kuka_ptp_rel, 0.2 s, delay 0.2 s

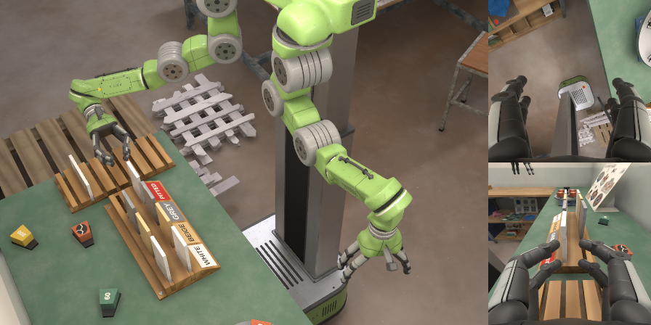R joints 29 -4 60 24 122 -146 36, 471 -176 138, 2 94 -33, 100 -1 2, 28, tips 18 -22 146, 18 22 146, -18 22 146, -18 -21 146. L joints 82 -27 96 46 66 -155 140, 135 577 217, 0 0 -100, 91 -41 0, 126, tips 18 74 147, 18 -74 147, -18 -74 147, -18 74 147. Torso joints 812. Base. Camera 776 1118 1447, -34 -59 -73, -85 53 -4

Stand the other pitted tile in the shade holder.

R: PTP_REL {A1 -7.03, A2 -0.02, A3 1.09, A4 7.01, A5 -16.16, A6 4.53, A7 2.94}
R: GRIP(32.3)
L: PTP_REL {A1 -0.03, A2 -0.10, A3 0.07, A4 0.05, A5 0.00, A6 -0.01, A7 0.04}
